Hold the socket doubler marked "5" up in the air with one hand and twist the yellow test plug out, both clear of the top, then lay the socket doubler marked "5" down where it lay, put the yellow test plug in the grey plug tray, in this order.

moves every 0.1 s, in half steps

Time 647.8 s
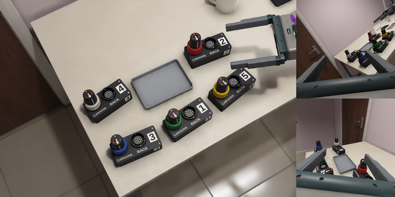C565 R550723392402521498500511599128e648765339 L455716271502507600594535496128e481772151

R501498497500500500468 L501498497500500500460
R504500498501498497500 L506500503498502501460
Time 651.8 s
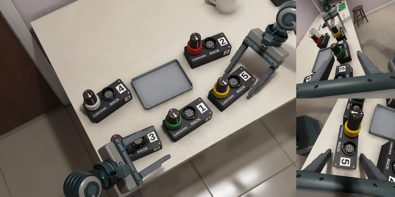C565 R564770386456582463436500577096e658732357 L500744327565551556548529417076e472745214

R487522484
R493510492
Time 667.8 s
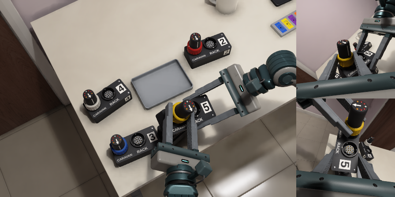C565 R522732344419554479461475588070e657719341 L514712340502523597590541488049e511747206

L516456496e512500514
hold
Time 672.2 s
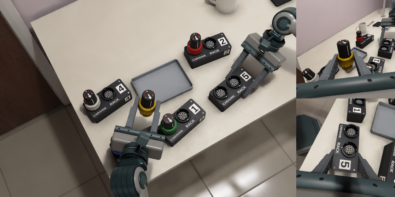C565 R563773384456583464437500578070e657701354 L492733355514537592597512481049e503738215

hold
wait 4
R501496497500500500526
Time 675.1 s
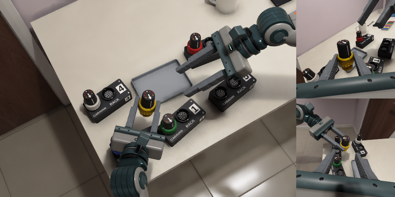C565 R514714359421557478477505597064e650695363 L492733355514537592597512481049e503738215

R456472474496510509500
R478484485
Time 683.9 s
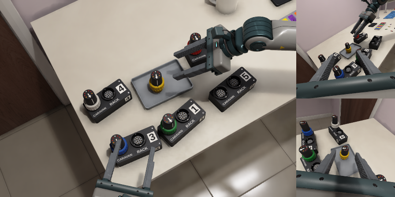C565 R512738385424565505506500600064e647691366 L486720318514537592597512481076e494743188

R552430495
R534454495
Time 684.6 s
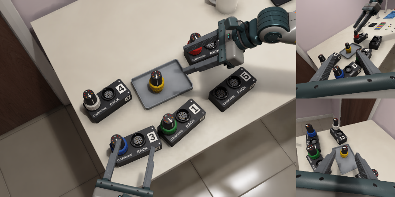C565 R519728385424565505506500600064e653692362 L486720318514537592597512481076e494743188

hold
hold
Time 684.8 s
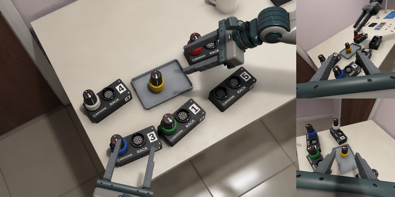C565 R520728385424565505506500600064e653693362 L486720318514537592597512481076e494743188

hold
hold
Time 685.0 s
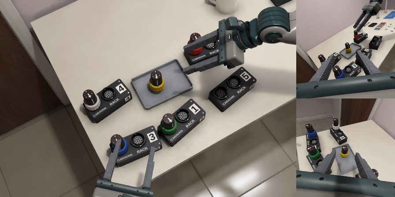C565 R520728385424565505506500600064e653693362 L486720318514537592597512481076e494743188

hold
hold
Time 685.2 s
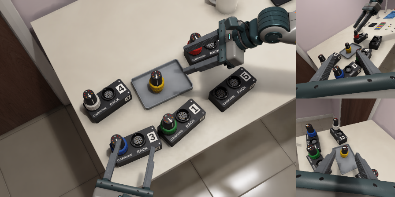C565 R520728385424565505506500600064e653693362 L486720318514537592597512481076e494743188

hold
hold
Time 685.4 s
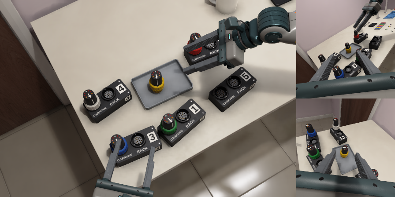C565 R520728385424565505506500600064e653693362 L486720318514537592597512481076e494743188

done
